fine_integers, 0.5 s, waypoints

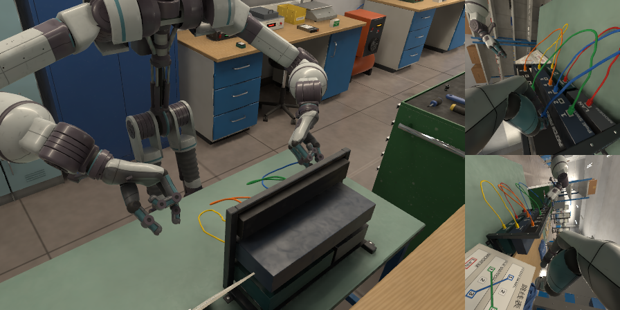R 670 -400 1125, 76 4 -64, 0 100 5, 12, tips 21 35 153, 23 81 155, 9 54 93. L 643 163 1019, 78 6 -62, -1 100 8, 0, tips 21 -46 152, 24 -74 155, 9 -56 79. Base. Camera 1205 -675 1710, -63 54 -57, 63 78 4
66963,-40033,112547,259,22703,608,1247,2110,3493,15306,2288,8148,15518,865,5413,9307,64309,16263,101857,354,22376,942,0,2123,-4604,15236,2370,-7390,15458,890,-5551,7947,0,0,0

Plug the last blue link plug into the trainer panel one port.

67131,-39994,112454,166,22688,626,1328,2094,3415,15321,2333,8205,15512,858,5412,9276,66026,16162,101857,360,22363,963,0,2509,-7157,14195,2954,-4599,14359,888,-5550,7897,15,-14,1
